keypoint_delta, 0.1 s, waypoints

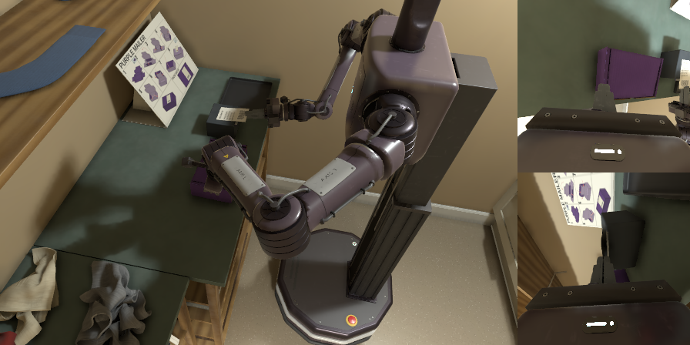R -5 936 1122, -99 10 -3, 10 100 0, 0. L -106 886 740, -19 89 42, 21 -38 90, 0. Base. Camera 1823, 3 75 66, 100 -4 0

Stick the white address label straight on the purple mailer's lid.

R513460501501513500501504500 L502499500500498503498501495 B500501500
